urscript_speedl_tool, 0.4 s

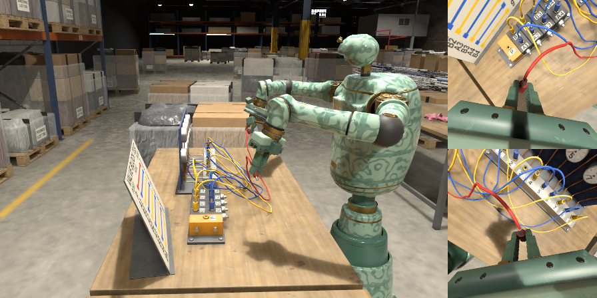R 127 395 1669, -34 94 -5, -80 -26 55, 15. L 103 380 1051, -34 94 3, 73 25 63, 15. Base. Camera 610, 0 28 96, 100 -1 0

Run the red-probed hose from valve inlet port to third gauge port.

speedl(in_tool([0.217, 0.058, 0.021, -0.10, 0.46, 0.46]), a=5) # right
rq_move(254) # right
speedl(in_tool([0.117, -0.136, 0.027, 0.09, 0.45, -0.45]), a=5) # left
rq_move(255) # left
set_base([0.000, 0.000, 0.000])
